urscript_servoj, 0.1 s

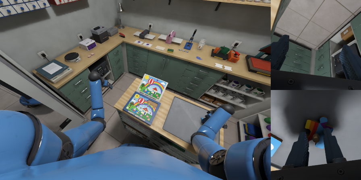R joints 48 23 73 0 -97 -68, 417 -583 28, 0 0 -100, -36 93 0, 30. L joints 14 20 102 5 -102 -14, 590 324 168, 35 -1 -94, 3 100 0, 94. Torso joints 765. Base. Camera 104 7 822, 59 6 -81, 9 -100 0
servoj([0.8298, 0.4092, 1.2808, 0.0011, -1.6873, -1.1943]) # right
rq_move(174) # right
servoj([0.2491, 0.3472, 1.7842, 0.0947, -1.7889, -0.2418]) # left
rq_move(0) # left
set_torso([0.765])
set_base([0.000, 0.000, 0.0000])

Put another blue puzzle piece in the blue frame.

servoj([0.8284, 0.4077, 1.2851, 0.0010, -1.6903, -1.2017]) # right
rq_move(255) # right
